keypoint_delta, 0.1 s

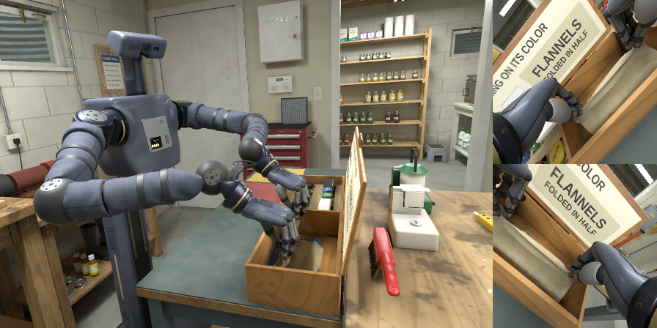R 59 350 603, 20 98 -6, 97 -20 -12, 0, tips 15 43 125, 21 54 127, 2 49 126, -13 47 121, -27 49 109. L 115 350 784, 20 98 -6, -80 20 57, 0, tips 16 -39 126, 22 -51 126, 8 -50 127, -13 -47 122, -28 -49 109. Base. Camera 432, -2 25 97, 100 7 0

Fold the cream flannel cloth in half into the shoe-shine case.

R494478503497500499497501499t504536482i498478490m503490495r500501500l500500500 L495478503500500500500500499t504461480i496523489m496513493r500500500l500499500 B500500500
